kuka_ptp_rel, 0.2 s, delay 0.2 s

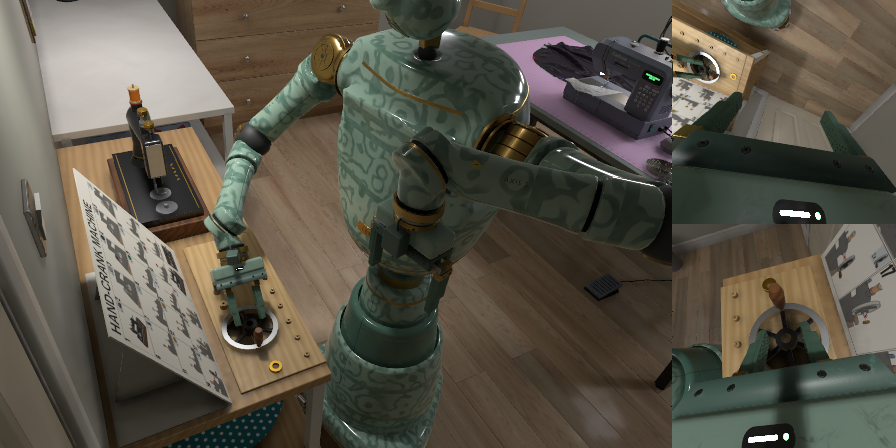R joints 31 35 -56 98 82 -54 153, 422 -58 53, 17 69 -70, 97 -22 2, 44. L joints 138 63 -115 131 146 -107 98, 338 258 381, 0 0 -100, 0 100 0, 110. Torso joints 366. Base. Camera 802 599 940, -53 -57 -63, -77 64 7

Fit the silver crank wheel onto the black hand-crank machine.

R: PTP_REL {A1 -0.47, A2 -0.71, A3 -0.09, A4 -1.79, A5 0.17, A6 0.95, A7 -1.99}
